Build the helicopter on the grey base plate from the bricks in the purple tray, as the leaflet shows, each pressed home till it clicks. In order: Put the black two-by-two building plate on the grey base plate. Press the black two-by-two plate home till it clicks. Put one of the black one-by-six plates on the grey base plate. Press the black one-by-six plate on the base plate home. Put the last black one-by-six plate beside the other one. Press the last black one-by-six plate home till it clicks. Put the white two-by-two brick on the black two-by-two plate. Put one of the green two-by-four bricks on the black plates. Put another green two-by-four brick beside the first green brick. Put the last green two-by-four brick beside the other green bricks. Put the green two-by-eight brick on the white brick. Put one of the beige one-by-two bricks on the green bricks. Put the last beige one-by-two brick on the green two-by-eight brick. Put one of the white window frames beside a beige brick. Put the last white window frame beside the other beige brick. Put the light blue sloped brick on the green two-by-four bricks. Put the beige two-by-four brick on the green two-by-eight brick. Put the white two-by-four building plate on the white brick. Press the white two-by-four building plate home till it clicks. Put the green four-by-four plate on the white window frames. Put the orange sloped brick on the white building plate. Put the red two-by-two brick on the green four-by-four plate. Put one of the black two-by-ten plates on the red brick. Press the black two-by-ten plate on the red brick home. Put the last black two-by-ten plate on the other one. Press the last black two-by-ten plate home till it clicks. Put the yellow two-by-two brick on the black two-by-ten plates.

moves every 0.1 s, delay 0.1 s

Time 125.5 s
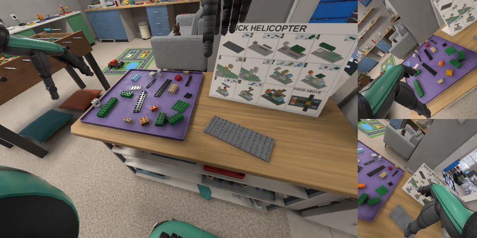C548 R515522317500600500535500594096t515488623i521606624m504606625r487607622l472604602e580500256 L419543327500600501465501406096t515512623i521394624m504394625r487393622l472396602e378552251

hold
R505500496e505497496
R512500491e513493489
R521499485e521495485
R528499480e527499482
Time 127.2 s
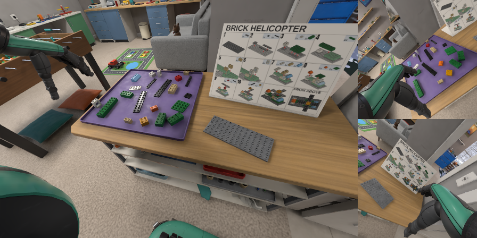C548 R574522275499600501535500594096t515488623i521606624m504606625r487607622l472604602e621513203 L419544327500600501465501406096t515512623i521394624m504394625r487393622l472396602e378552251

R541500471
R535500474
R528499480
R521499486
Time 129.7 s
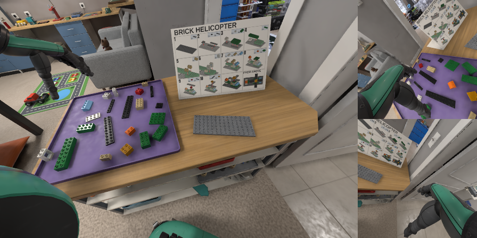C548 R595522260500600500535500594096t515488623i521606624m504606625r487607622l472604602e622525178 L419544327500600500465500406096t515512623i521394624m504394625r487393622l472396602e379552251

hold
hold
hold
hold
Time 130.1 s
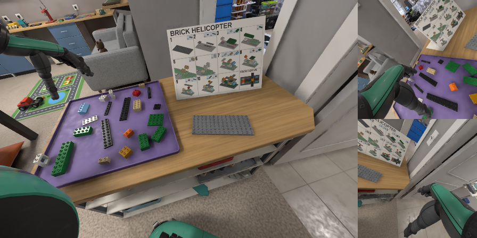C548 R595522260500600500535500594096t515488623i521606624m504606625r487607622l472604602e621524178 L419543327500600501465500406096t515512623i521394624m504394625r487393622l472396602e378552251

R499499500
hold
hold
hold
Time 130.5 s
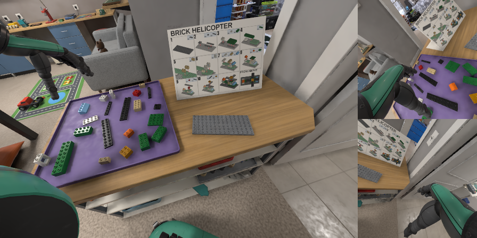C548 R595522260500600500535500594096t515488623i521606624m504606625r487607622l472604602e621524178 L419544327500600501465501406096t515512623i521394624m504394625r487393622l472396602e378552251

hold
R500500500
R500506501e501507503 L500506501e504512507
R501515502499500500500e503517507 L501515501499500500500e509529515
R501523503e504527510 L501523502e512541520
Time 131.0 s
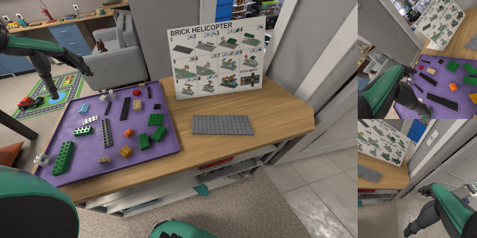C548 R595522260500600500535500594096t515488623i521606624m504606625r487607622l472604602e621525178 L419544326500600501465501406096t515512623i521394624m504394625r487393622l472396602e379553252

R501524503e504530510 L500524502e512543520
R500522500e504531511 L499521500e512540520
R499514497e504526513 L500514498e510532519
R498505496501500500500e504518513 L499504497501500500500e509520515
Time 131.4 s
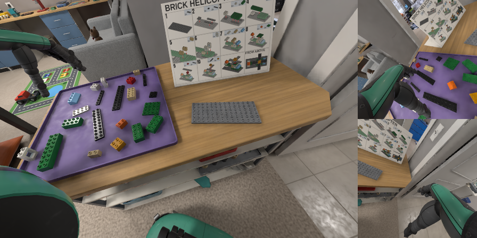C551 R593518255500600499535501594096t515488623i521606624m504606625r487607622l472604602e621523176 L416540320500600500466500406096t515512623i521394624m504394625r487393622l472396602e381557253

R499498497e502507507 L499498498e505507508
Re500500501 Le502501502
hold
R500500500
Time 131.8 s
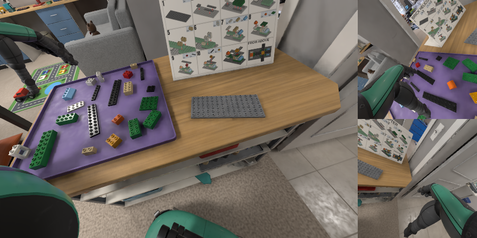C552 R592516253500600500535500594096t515488623i521606624m504606625r487607622l472604602e622524178 L415537318500600501466501406096t515512623i521394624m504394625r487393622l472396602e383558255

hold
Lm500503500
Li498500500m500520498r500513502l500503502
Li496500500m500547483r500540494l502524507
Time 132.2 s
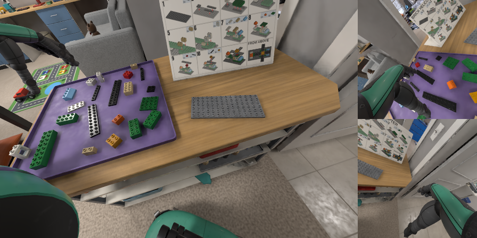C552 R592516253500600500535500594096t515488623i521606624m504606625r487607622l472604602e621524178 L415537318500600500466500406096t515512623i521394624m504394625r487393622l472396602e383558255

Li495500500m502556459r502561468l506556494
Lm502540454r503552450l507561465
Li498500500m502516467r502525452l504539454
Lr501505474l502510464
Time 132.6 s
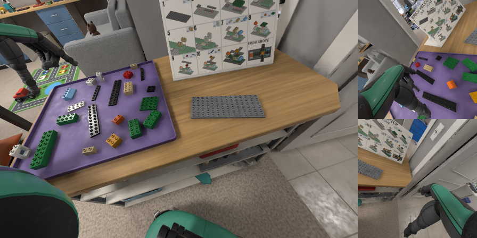C552 R592516253500600500535500594096t515488623i521606624m504606625r487607622l472604602e621524178 L415537318500600500466500406073t515512623i516395624m506453588r489455593l477451597e383558255

Lm500500496l500499488
Ll501500497
Lr500500499l501500498
L502500501l500499497
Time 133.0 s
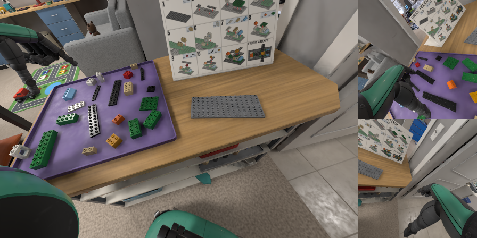C552 R592516253500600500535500594096t515488623i521606624m504606625r487607622l472604602e621524178 L415537318500600500466501406072t515512623i516395624m506456575r490460567l479462562e383558255

L505500503
L509500506500501499500e502500506
L512500508500501498500e504501510
L515500509500501497500e505500511
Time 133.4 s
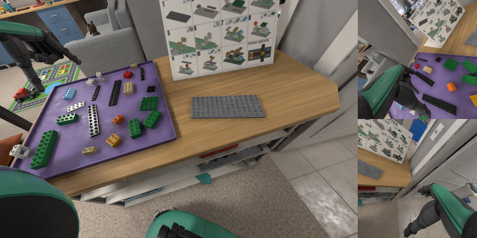C552 R592516253500600500535500594096t515488623i521606624m504606625r487607622l472604602e621524178 L418537320501600500465501406072t515512623i516394624m506456575r490460566l478461560e383558256

L518500510499502497500e505499512
L521500512499502497500e505497514
L523500513e505496515
L526499513500501498500e506496516
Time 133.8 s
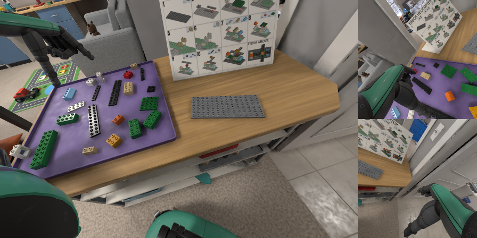C552 R592516253500600500535500594096t515488623i521606624m504606625r487607622l472604602e622524178 L427537325505600499463501407072t515512623i516394624m506456575r490460566l478461560e385557262

L528498513500501497500e507495516
L529499513500501497500e508492517
L529499513499501498500e507491517
L530499513e507490517
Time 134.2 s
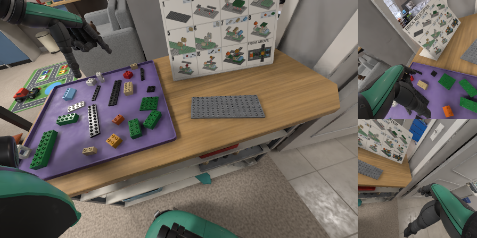C552 R592516253500600500535500594096t515488623i521606624m504606625r487607622l472604602e622524178 L439537330508600498461501408072t515512623i516394624m506456575r490460566l478461560e388554269

L530499513500499499500e508489517
L529500512
L527500511500498500500e506486514
L524501511500497501500e505484512
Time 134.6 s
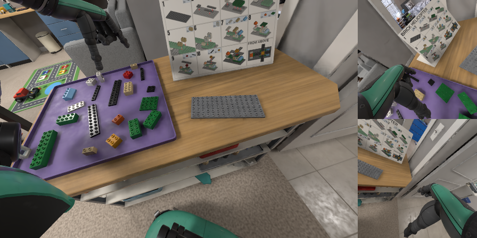C552 R592516253500600500535500594096t515488623i521606624m504606625r487607622l472604602e621524178 L452537336508600497462500408072t515512623i516394624m506456575r490460566l478461560e391548276

L521502512500496501500e504484510
L519503511500496501500e503483508
L516504511500495501500e502483507
L512504511501495501500e501483505
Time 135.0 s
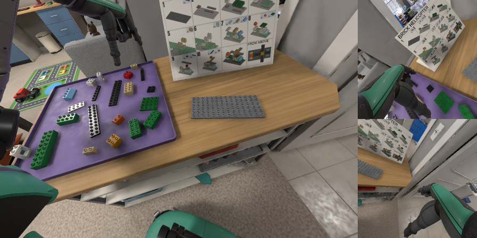C552 R593516253500600500535500594096t515488623i521606624m504606625r487607622l472604602e621524178 L461538341505600496467498406072t515512623i516394624m506456575r490460566l478461560e393542281

L508504511501494502500e499484503
L505504510501494502500e500484502
L502505510501493501500e500486501
L500505510501493501500e498486499
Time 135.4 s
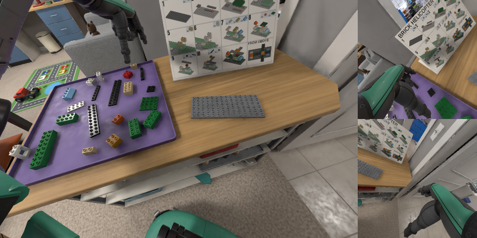C552 R592516253500600500535500594096t515488623i521606624m504606625r487607622l472604602e621524178 L464540345503600497476498403072t515512623i516394624m506456575r490460566l478461560e394535283

L498505509501494501500e498488499
L497504509501494501500e497489498
L497504508501495501500e499491499
L496503507501495501500e499493499
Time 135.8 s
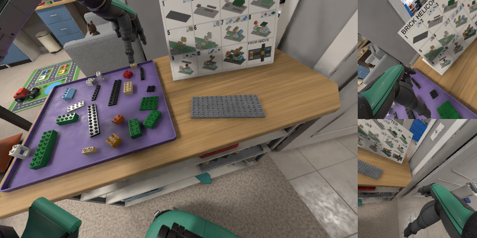C552 R592516253500600500535500594096t515488623i521606624m504606625r487607622l472604602e621524178 L463542349501600498485499401072t515512623i516394624m506456575r490460566l478461560e393529283

L496503505501496501500e498494498
L496503504501496501500e498496498
L497501503e499497499
L498501502500498500500e499498499
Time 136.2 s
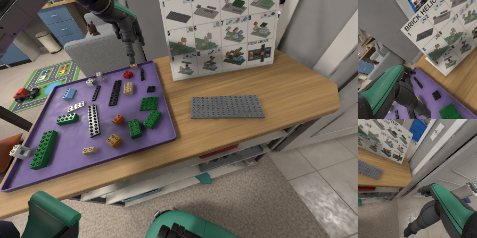C552 R592516253500600500535500594096t515488623i521606624m504606625r487607622l472604602e621524178 L461544352500600500491500400072t515512623i516394624m506456575r490460566l478461560e393527283

L499501501500499500500
hold
hold
hold
L500508499t500497501i500502501
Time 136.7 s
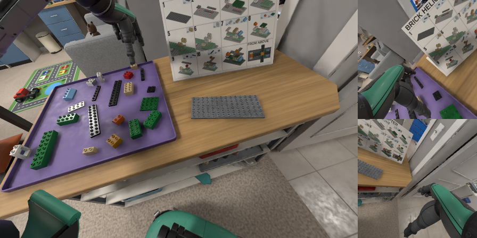C552 R592516253500600500535500594096t515488623i521606624m504606625r487607622l472604602e621524178 L461544353500600500492500400072t515512623i516394624m506456575r490460566l478461560e393526282

L500518499t500492501i500508501
L499528499t500489501i500511501
L499534498t500488500i500512500
L500539497t500490498i500513492
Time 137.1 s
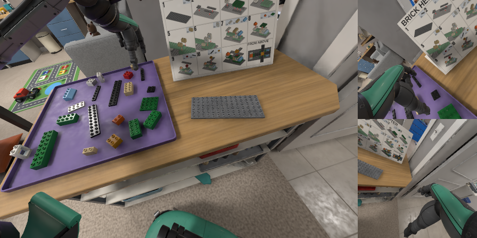C552 R592516253500600500535500594096t515488623i521606624m504606625r487607622l472604602e621524178 L461551352500600500492500400060t515505624i516403625m506456575r490460566l478461560e391528281

L500541498500501499500t500489492i500514485
L499538499t500487483i500512484
L499530499i500503493
L500522499t499497492i500503496
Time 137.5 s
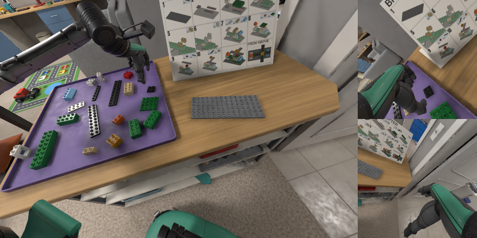C552 R593516253500600500535500594096t515488623i521606624m504606625r487607622l472604602e621524178 L461568352500600500491500400036t516489617i516421611m506456575r490460566l478461560e389531278

L500514499t500498498i500499500
L500507499t500496500i501505497m500500499r500500499l501500499
Lt501498498i500500499r500499500l501500500
Lt500496499i500503499r500500499
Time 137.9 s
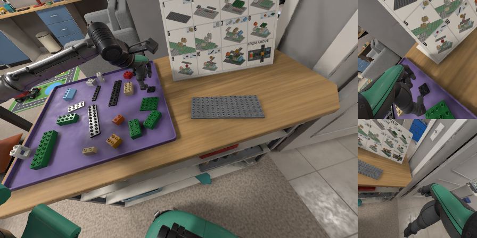C552 R592516253500600500535500594096t515488623i521606624m504606625r487607622l472604602e621524178 L461575351501600500491500400029t516484608i516423608m506456574r490460566l478461559e388532277

Lt501490497i501509497m500500497r500500497l500500498
Lt500500499i500501500m500500501r500500501l500501500
Li499497501m500500501r500500501l500500501
L500501501i499494502
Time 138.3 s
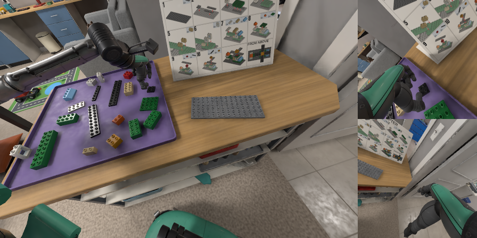C552 R592516253500600500535500594096t515488623i521606624m504606625r487607622l472604602e621524178 L461575351501600500491500400019t516477606i517430606m506456572r490460564l479461558e388532277

L500504503500499500500
L500507504
L499510504501499500500
L499512502501499500500
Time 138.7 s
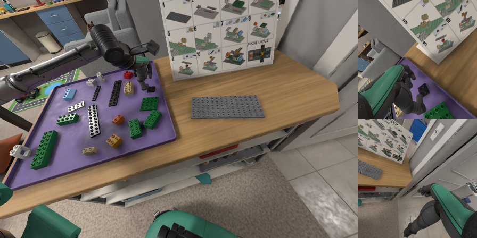C552 R592516253500600500535500594096t515488623i521606624m504606625r487607622l472604602e621524178 L461577352501600500492500400027t516482606i516424608m506456574r490460566l479461560e389533278

L499512501500499500500
L500509500
L500507500
L500504499
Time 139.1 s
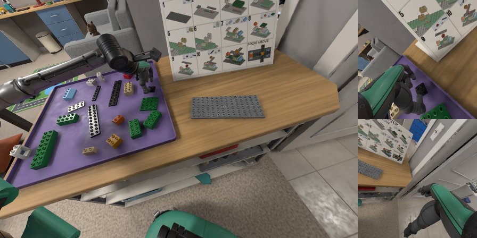C552 R593516253500600500535500594096t515488623i521606624m504606625r487607622l472604602e621524178 L461581353500600500493500400027t516482606i516424608m506456574r490460566l479461560e389534278

hold
L500500500
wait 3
L500501500
L500502500
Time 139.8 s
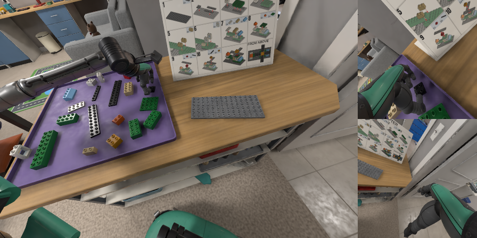C552 R592516253500600500535500594096t515488623i521606624m504606625r487607622l472604602e621524178 L461583353500600500493500400027t516482606i516424608m506456574r490460566l479461560e389534278

L500503499
L500503499
L500503500
L500502500
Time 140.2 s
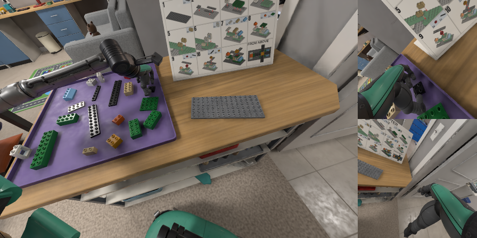C552 R592516253500600500535500594096t515488623i521606624m504606625r487607622l472604602e621524178 L461584353500600500493500400027t516482606i516424608m506456574r490460566l479461560e389534278

L500502500
L500503500
L500503500
L500504499
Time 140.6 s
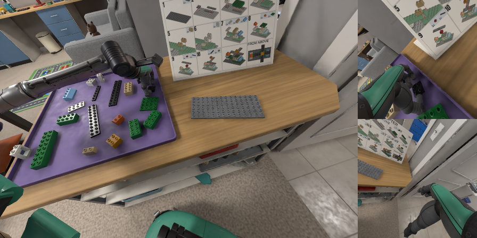C552 R592516253500600500535500594096t515488623i521606624m504606625r487607622l472604602e621524178 L461585353500600501493501400027t516482606i516424607m506456574r490460566l479461560e389535278

L500500500
hold
L500500500
hold
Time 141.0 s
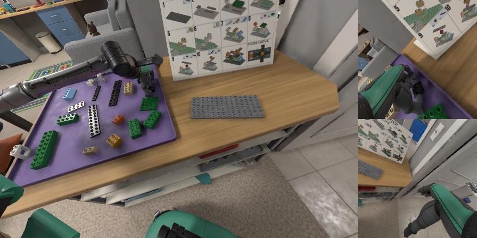C552 R593516253500600500535500594096t515488623i521606624m504606625r487607622l472604602e621524178 L461585353500600501493501400027t516482606i516424607m506456574r490460566l479461560e389535278

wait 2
L499500499
L499501499t500498500i500502500
Lt501496500i501505500
Lt501496500
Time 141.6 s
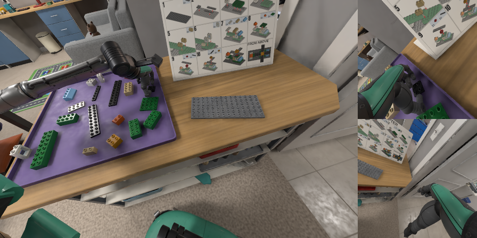C552 R592516253500600500535500594096t515488623i521606624m504606625r487607622l472604602e621524178 L461585353501600501493501400026t516481606i516425607m506456574r490460566l479461560e389535278

Lt501497500i501505500
Lt500498500i500505500
hold
Lt500498500i500504501
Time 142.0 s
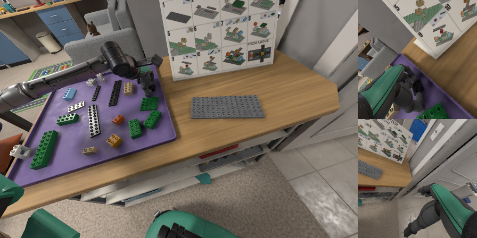C552 R592516253500600500535500594096t515488623i521606624m504606625r487607622l472604602e621524178 L460585353500600500493500400018t517477606i517431607m506456574r490460566l479461560e389535277

Lt500497500i500504501
Lt500501500i500500501
Lt500497499i500503498m500500499r500500499l500500499
Lt501493497i502507496m500500497r500500497l500500497
Lt501489497i502510496l501500497
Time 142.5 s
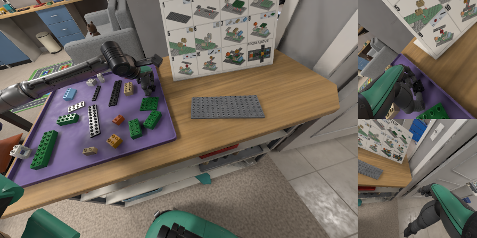C552 R592516253500600500535500594096t515488623i521606624m504606625r487607622l472604602e621524178 L460585353500600500493501400017t517477606i517433608m506456574r490460566l479461560e389535278

Lt501491497m500500497r500500497
Lt501489497i502511496m500500497r500500497l501499498
Lm500500497l501500498
Lm500500497r500500497l500500498
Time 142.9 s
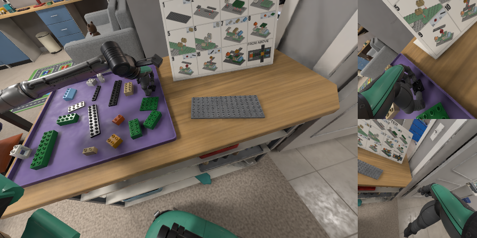C552 R593516253500600500535500594096t515488623i521606624m504606625r487607622l472604602e621524178 L460585353500600500493500400016t517475606i518433607m506456570r490460562l479460556e389535278

Lm500500497r500500497l500500498
L500499500
L500491500m501500497r500499497l500499498
L501480499
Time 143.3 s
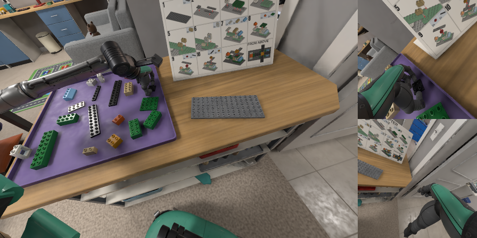C552 R592516253500600500535500594096t515488623i521606624m504606625r487607622l472604602e621524178 L460585353500600500493500400015t517475607i519433608m506456566r490460559l479460554e389535278

L507470496
L515466490500500501500m500499498r500499499l500499498
L529474481
L540485473
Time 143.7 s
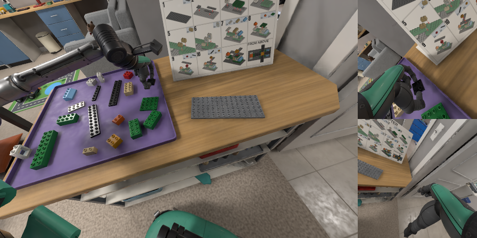C552 R593516253500600500535500594096t515488623i521606624m504606625r487607622l472604602e621524178 L464574351500600500493501400016t517475607i519433608m507456564r490459557l478459552e390533279

L545493469t501489495r499499499
L547498468e526503524
L547501468
L546501468
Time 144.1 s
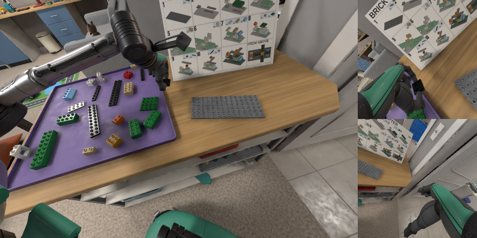C552 R592516253500600500535500594096t515488623i521606624m504606625r487607622l472604602e621524178 L485570337500600501493501400016t518475607i519433608m507455563r490458556l478458551e402535291

L545502469
L543503470500501500500
L536506475e535504516
L528510481e528503511
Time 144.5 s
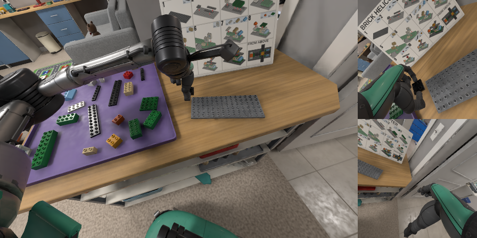C552 R592516253500600500535500594096t515488623i521606624m504606625r487607622l472604602e621524178 L501571325500600501493501400016t518475607i519433608m507455563r490458556l478458551e415538298

L516512489
L506512495
L500508499
hold
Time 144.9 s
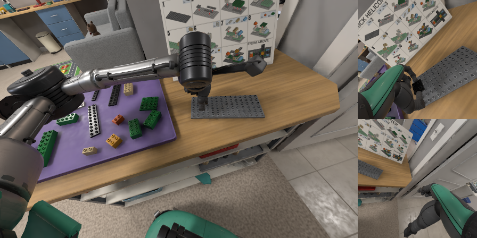C552 R592516253500600500535500594096t515488623i521606624m504606625r487607622l472604602e621524178 L509576320500600500493500400016t518475607i519433608m507455563r490458556l478458551e423540301

hold
hold
L499504501
L498508502
L498511503
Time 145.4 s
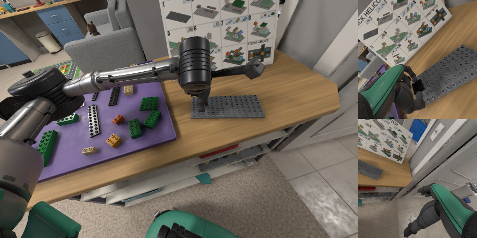C552 R592516253500600500535500594096t515488623i521606624m504606625r487607622l472604602e621524178 L509577320500600500492500400016t518475607i519433608m507455563r490458556l478458551e422540301

L498511504
L498510503
L497508503
L498505502
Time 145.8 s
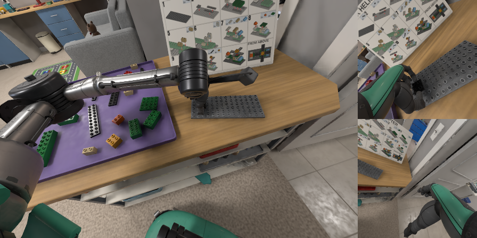C552 R592516253500600500535500594096t515488623i521606624m504606625r487607622l472604602e621524178 L508582321500600500492500400016t518475607i519433608m507455563r490458556l478458551e421542300

L499502501
L499501501
L499502501
hold
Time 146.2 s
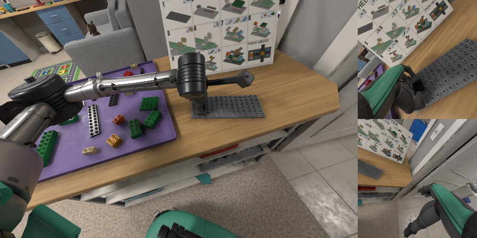C552 R592516253500600500535500594096t515488623i521606624m504606625r487607622l472604602e621524178 L508583322500600500492500400016t518475607i519433608m507455563r490458556l478458551e420543299

hold
L499500500t501492497i501509497r500499500
L499499500t500497499i500503499
Lt500501500i500499500r500501500
L500499500t500502500r500501500
Lt500503500i500498500
Li500498500
hold
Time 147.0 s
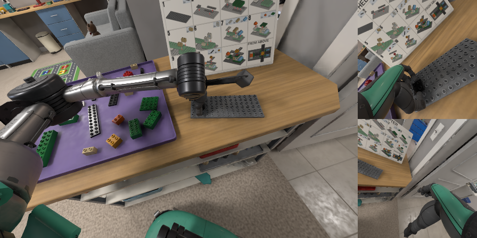C552 R592516253500600500535500594096t515488623i521606624m504606625r487607622l472604602e621524178 L508583322500600500492500400019t518477607i519431608m507455563r490458556l478458551e420543299

Lt499501500i499497500m500501504r500501502l500501501
L500497500m500502507r500501506l501502505
L500494500t500496500i499503500m499501511r500501510l501502509
L500492500499501500500t501491500i500510500
L501493500499502500500t501488500i501512500
